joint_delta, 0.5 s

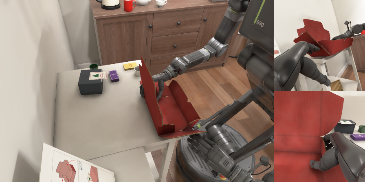R joints 0 12 -20 97 1 -23 54, 495 -88 805, 46 56 -69, 89 -30 34, 54, tips 22 14 124, 20 87 125, 4 80 125, -12 78 121, -27 80 109. L joints 1 28 -5 68 130 -72 -93, 382 208 790, 17 -83 -53, -50 39 -77, 96, tips 15 12 123, 21 -103 125, 4 -106 125, -13 -106 122, -28 -104 102. Torso joints 342. Base. Camera 736 518 1444, -20 -71 -68, -96 27 0

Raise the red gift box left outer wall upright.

R499498499492495506496503t493497500i501498500m500500500r500500500l500500500 L608607394584389493707500t500500500i501491497m500500500r500500500l500500500 B500500500
